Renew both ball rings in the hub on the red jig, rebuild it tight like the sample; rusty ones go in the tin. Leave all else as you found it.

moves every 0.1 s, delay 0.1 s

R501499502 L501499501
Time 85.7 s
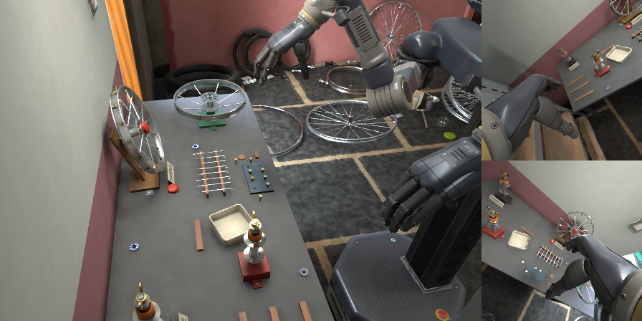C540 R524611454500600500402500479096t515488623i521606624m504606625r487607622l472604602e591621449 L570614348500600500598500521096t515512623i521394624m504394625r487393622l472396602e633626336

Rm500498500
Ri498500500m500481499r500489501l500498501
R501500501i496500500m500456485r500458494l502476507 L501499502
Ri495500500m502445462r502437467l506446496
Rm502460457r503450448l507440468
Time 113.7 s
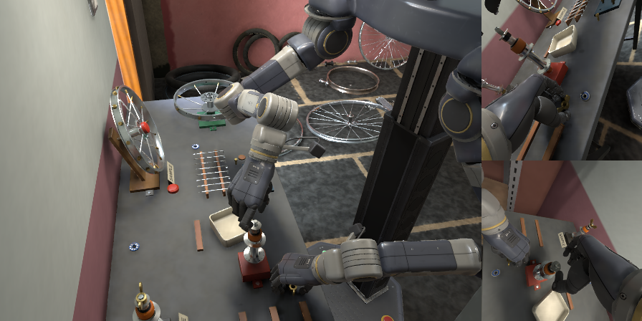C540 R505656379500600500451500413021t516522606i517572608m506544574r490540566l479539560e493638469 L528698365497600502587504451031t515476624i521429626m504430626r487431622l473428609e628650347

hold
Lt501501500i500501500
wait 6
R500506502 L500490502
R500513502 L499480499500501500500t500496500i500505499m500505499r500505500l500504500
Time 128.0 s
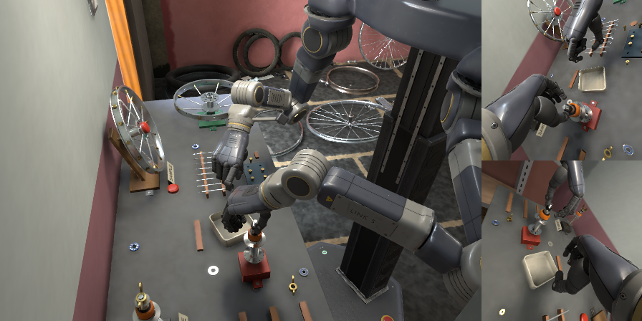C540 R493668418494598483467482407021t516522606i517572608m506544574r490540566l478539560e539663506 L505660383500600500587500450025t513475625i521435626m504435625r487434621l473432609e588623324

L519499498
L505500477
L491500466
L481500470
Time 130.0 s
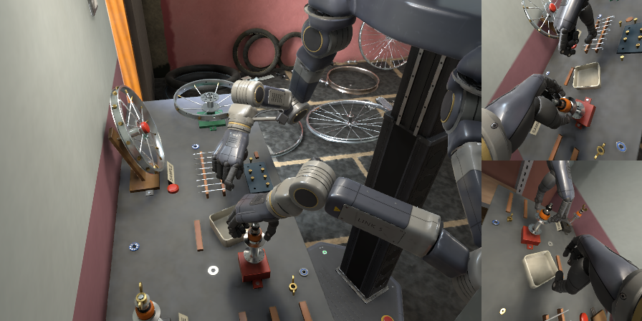C540 R493668418494598483467482407021t516522606i517572608m506544574r490540566l478539560e539663506 L506666379500600500587500451040t515481625i521426626m504426625r487425621l472423609e593626324

Lt500493500i500505500m500504500r500504500l500505500
Lt500492500i500506500m500511500r500511500l500511500
Li500506500m500507500l500506500
Lt500494500i500506500m500505500r500505500l500505500
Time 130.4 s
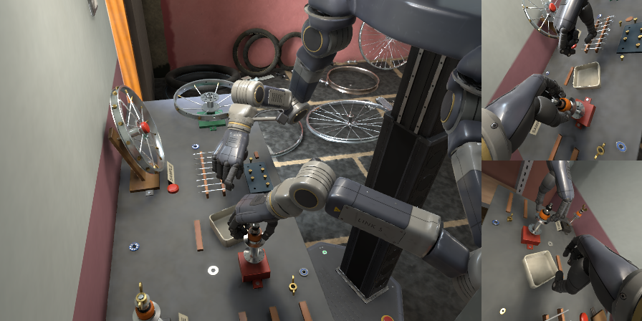C540 R493668418494598483467482407021t516522606i517572608m506544574r490540566l478539560e539663506 L506666379500600500587500451028t515475625i521432626m504432626r487435621l472431609e593626324

Lt500496499i500502499m500501499r500504500l500504500
Lt500492498i500503499m500502499
L501499501t500490498i500503499m500503499
L501497501t500491498
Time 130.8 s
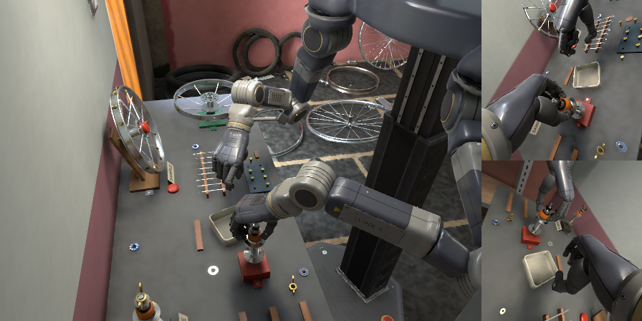C540 R493668418494598483467482407021t516522606i517572608m506544574r490540566l478539560e539663506 L506666379500600500587500451026t515473625i521432626m504432626r487438621l472435609e593625324

L501493501i500505499m500504499r500501500l500501500
L501487501
L500482500l500501500e495488496
L500476500
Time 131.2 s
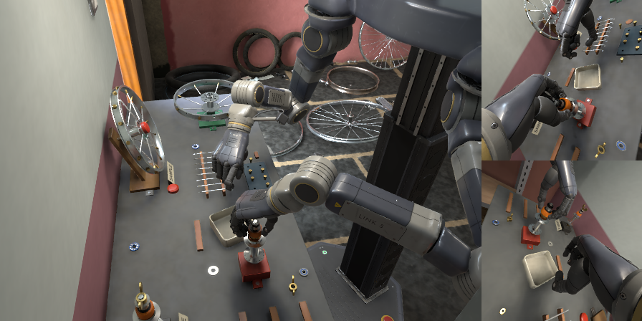C540 R493668418494598483467482407021t516522606i517572608m506544574r490540566l478539560e539663506 L506661379500600500587500451026t515473625i522432626m503432626r487438621l472436609e592623323

L501473501
L501476501
L501482501
L501490501
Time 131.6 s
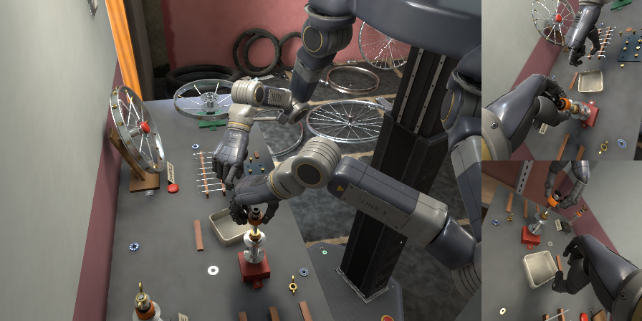C540 R493668418494598483467482407021t516522606i517572608m506544574r490540566l478539560e539663506 L506652379500600500587500451026t515473625i522432626m503432626r487439621l472436609e590618322

L501496500
hold
hold
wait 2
L497495498500502500500
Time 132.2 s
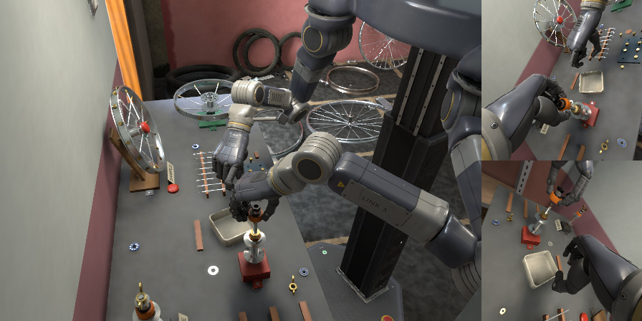C540 R493668418494598483467482407021t516522606i517572608m506544574r490540566l478539560e539663506 L506651379500600500587500451026t515473625i522432626m503432626r487439621l472436609e590617322

L492493493500504500500
L484505486500507500500
L478520480500510500500e492506504
L475530478500512500500t501491498i499505499m501505498
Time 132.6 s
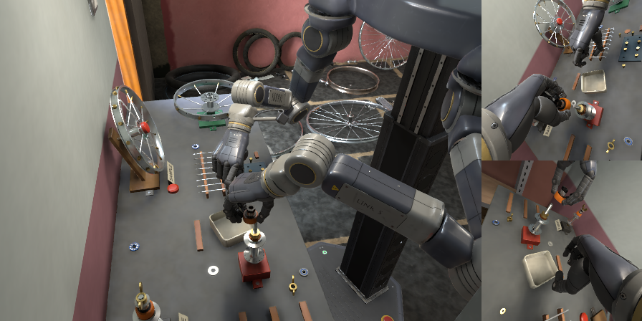C540 R493668419494598483467482407021t516522606i517572608m506544574r490540566l478539560e539663506 L500652375500600500583500444026t515473625i522432626m503432626r487439621l472436609e586618323

L476534478500512501500t501490497i499506498
L478537480500511501500t501489497
L481539482499509501500t501488497
L485542485499508501500e485512512
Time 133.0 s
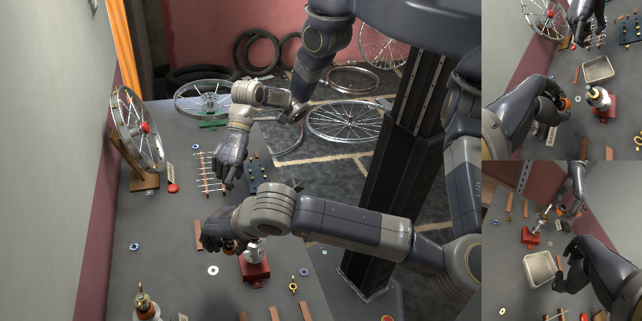C540 R493668418494598483467482407021t516522606i517572608m506544574r490540566l478539560e539663506 L490667365501600501572500430026t515473624i521433625m504432625r487439621l472436609e580624327

L487544488499507500500
L491545491499504500500
L495543495500503501500
L498535498
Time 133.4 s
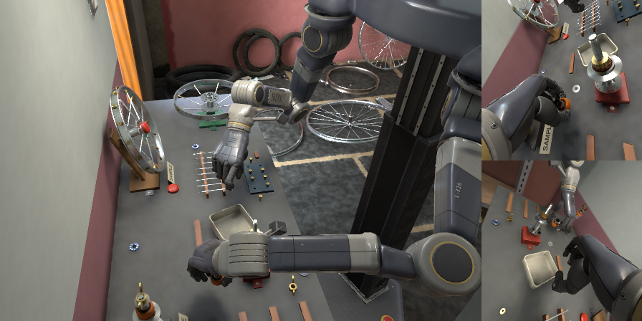C540 R493668418494598483467482407021t516522606i517572608m506544574r490540566l478539560e539663506 L484689360501600500565500424025t515473624i521433625m504432625r487439621l472436609e575631334

L500526500t501490498
L501517500t501491498i500505499e497504504
L501510500t501494499i500503500m500503499
L500504500t500498500i500501500m500501500
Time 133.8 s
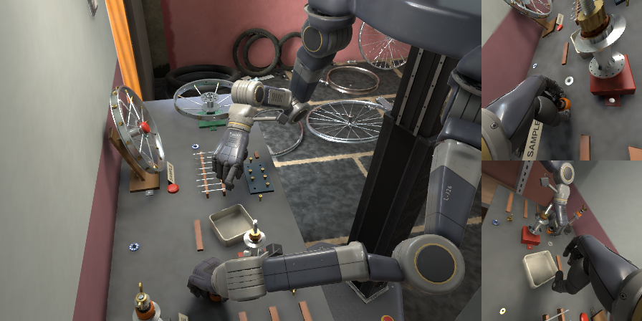C540 R493668418494598483467482407021t516522606i517572608m506544574r490540566l478539560e539663506 L484698360500600500565500424026t516474624i521432625m504432625r487439621l472436609e574634336

Lt500501500i500499500m500499500r500499500l500499500
Lt499502500i500498500m500498500r500497500l500497500
Lt499503500i500497500m500497500r500496500l500496500
Lt499504500i500496500m500496500r500495500l500495500
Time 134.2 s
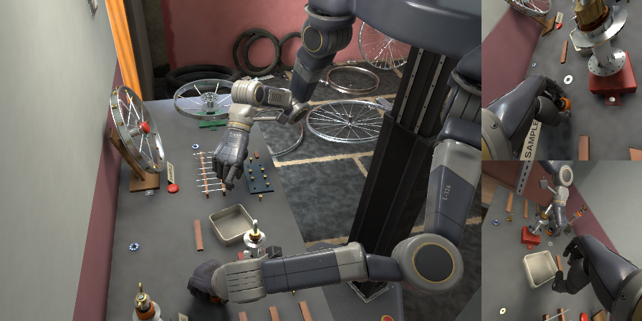C540 R493668419494598483467482407021t516522606i517572608m506544574r490540566l478539560e539663506 L484699360500600500565500424030t516475625i521430625m504430626r487436621l472434609e574634336

Lt499511500i500492500m500492500r500488500l500487500
Lt499512500i500494500m500493500r500488500
Lt500511499m500495500r500490500l500491500
Lt500504500i500499500m500497500
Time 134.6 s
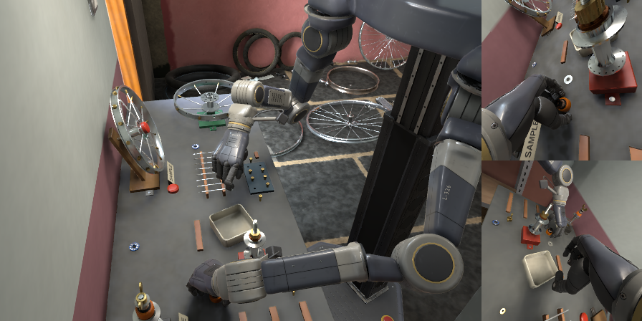C540 R493668418494598483467482407021t516522606i517572608m506544574r490540566l478539560e539663506 L484699360500600500565500424047t515486625i521423625m504423625r487424622l472422609e574634336

Lt500499500
Lt500496500m500498500
Li500499500
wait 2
L501491501
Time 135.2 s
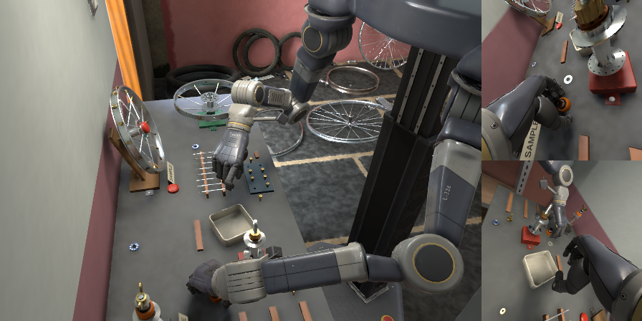C540 R493668418494598483467482407021t516522606i517572608m506544574r490540566l478539560e539663506 L484699360500600500565500424048t515485624i521422625m504421625r487421622l472420609e574634336

L501480501
L501468500m500501500
L501458500t500496500i500504500m500504500r500504500l500504500
L503448502500501500500t500495500i500505500m500511500r500505500l500505500e500477486
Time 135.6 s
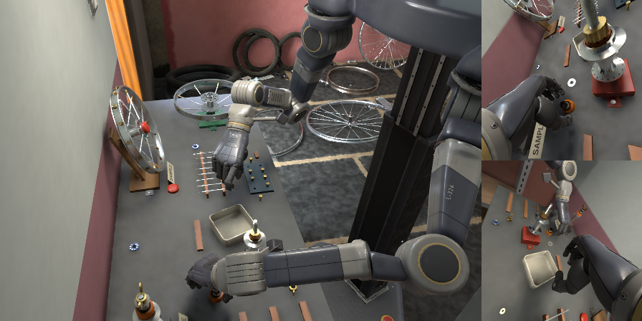C540 R493668418494598483467482407021t516522606i517572608m506544574r490540566l478539560e539663506 L484686360500600500565500424046t515484624i521423625m504422625r487422622l472421609e575630333

L506441505500502500500i500505500m500505500r500505500l500505500e500473485
L512440511500504500500t500496500i500505500m500505500r500505500l500505500e502474486
L519443517500506499500t500497500i500505500m500503500r500505500l500505500e504477488
L530453526500510499500t500497500e508484490
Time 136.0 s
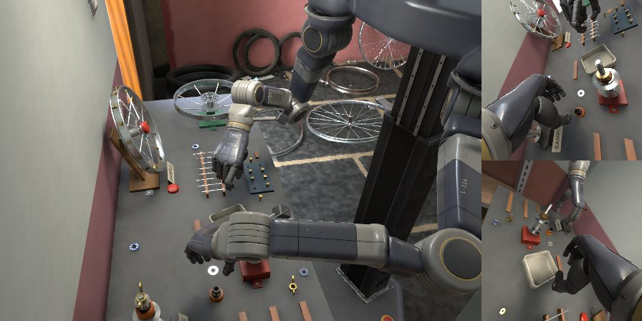C540 R493668418494598483467482407021t516522606i517572608m506544574r490540566l478539560e539663506 L488664363499600500561500421035t515479624i521429625m504429625r487428622l472427609e577619326

L538466532500513500500t500496500e510492493
L539483533501513500500t500493499i500504499m500502499e513500495
L534498529501511499500t500498500i499500500m500501500e510505498
L520515518500507499500i500499500m500499500e507511501
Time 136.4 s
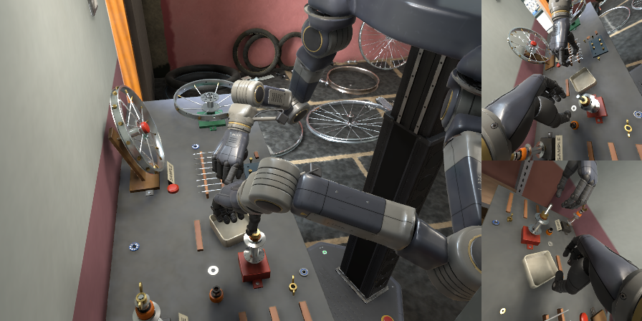C540 R493668419494598483467482407021t516522606i517572608m506544574r490540566l478539560e539663506 L503652376499600500547500411025t515473624i521433625m504432625r487431622l472429609e582618324

L507526506m500499500e505514504
L501528501e504514505
L500525501e502513505
L500519500e502510503
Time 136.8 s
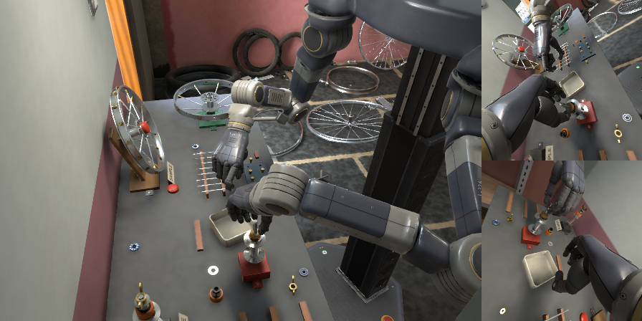C540 R493668418494598483467482407021t516522606i517572608m506544574r490540566l478539560e539663506 L506663379500600500543500410028t515475624i521431625m504431625r487431622l472429609e584623326

L500512500t500497500i500504500m500504500r500504500l501505500e501506502
L500506500t500496500r500505500
Lt500496500i500505500m500504500r500505500l500505500
Lt500496500i500505500m500504500r500505500l500505500
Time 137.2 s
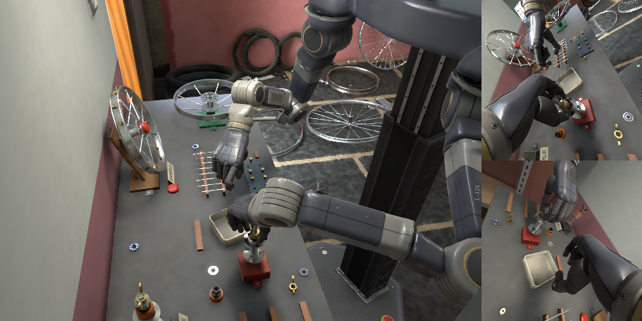C540 R493668418494598483467482407021t516522606i517572608m506544574r490540566l478539560e539663506 L506667379500600500543500410020t515471624i521436625m504435625r487435622l473434609e585625326

Lt500497500i500505500m500504500r500505500l500505500
Lt500501500i500503500m500504500r500505500l500505500
Li500499500m500505500r500505500l500505500
Lt500494499i500504499m500501500r500504500l500503500
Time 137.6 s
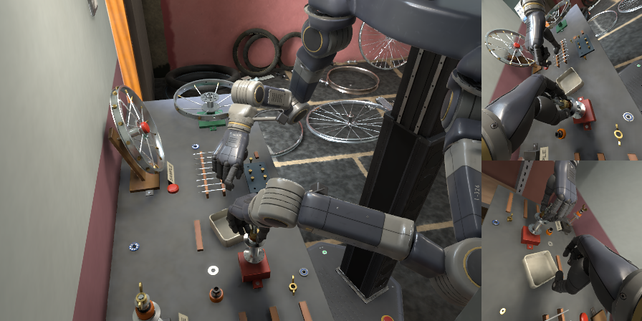C540 R493668418494598483467482407021t516522606i517572608m506544574r490540566l478539560e539663506 L506667379500600500543500410017t515471624i521438626m504439625r487441622l472440609e585625326

Lt502481495i499511497m500503498
Lt502475491i499514495m500505497
L501499500500498500500m500506497
L500499501500488500500t502477492i499515495m501508497r500501500l500501500
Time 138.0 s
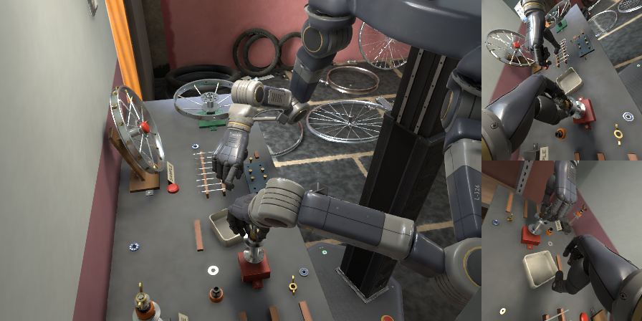C540 R493668418494598483467482407021t516522606i517572608m506544574r490540566l478539560e539663506 L506667379500600500544500410013t515467624i521439626m503439625r487444622l472442609e585625326

L500499501500477500500
L500499501500472501500t504475490i499516494
L500500501500471501500t506471488i498517493m500510495e515502497
L500500500500471500500t509468486i498518493m500512495
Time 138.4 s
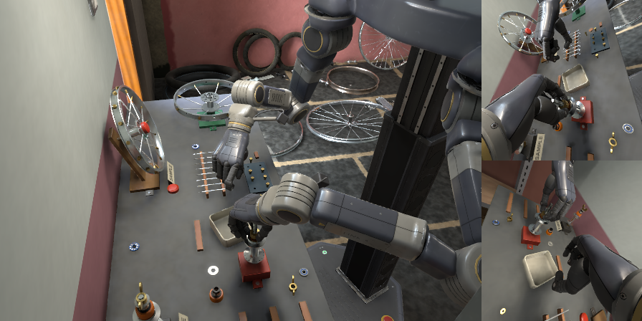C540 R493668419494598483467482407021t516522606i517572608m506544574r490540566l478539560e539663506 L506667379500600500570500429013t511468624i522441625m504438625r487445622l472443609e591627325

R500500501 L499499500500470500500i498517493
L498500499499470500500
L498500499499472500500t511469486i497514494
L499499498500482500500
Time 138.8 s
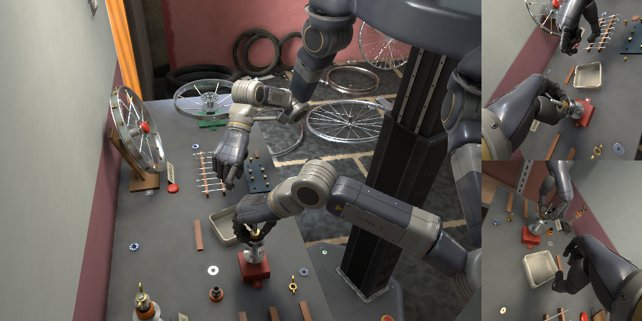C540 R493668419494598483467482407021t516522606i517572608m506544574r490540566l478539560e539663506 L506667380500600500594500465011t510467623i523443625m503438626r487445622l472443609e593630326

hold
hold
L500500499499500500500i499518493
Lt501471487
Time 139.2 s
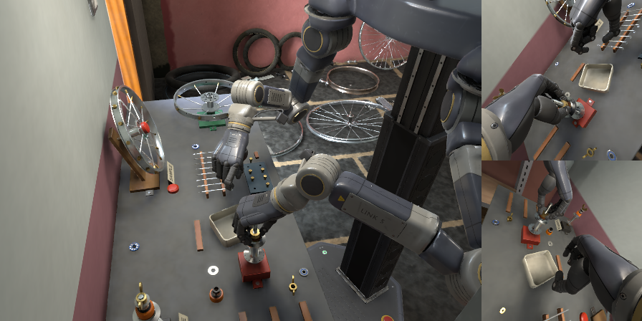C540 R493668419494598483467482407021t516522606i517572608m506544574r490540566l478539560e539663506 L505667379500600501597500475010t521466623i520440625m503440625r487445622l472443609e593631327

hold
Lt498478491i500514494m501508496
Lt499492498i500505499m500503499
Lt500501500i500499500m500499500r500499500l500499500
